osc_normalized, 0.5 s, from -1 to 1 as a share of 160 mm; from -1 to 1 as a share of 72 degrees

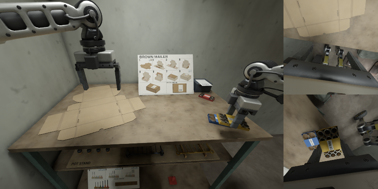R 458 -374 92, 0 1 -100, -93 37 1, 58. L 477 146 235, 0 0 -100, 0 -100 0, 110. Base. Head 0 30. Camera 130 0 403, 86 0 -50, 0 -100 0

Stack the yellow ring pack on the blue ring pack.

[0.199, -0.067, -0.056, 0.000, 0.000, 0.006, -0.01, 0.000, 0.000, 0.000, 0.000, 0.000, 0.000, -1.00, 0.000, 0.000, 0.000, 0.000, 0.000]
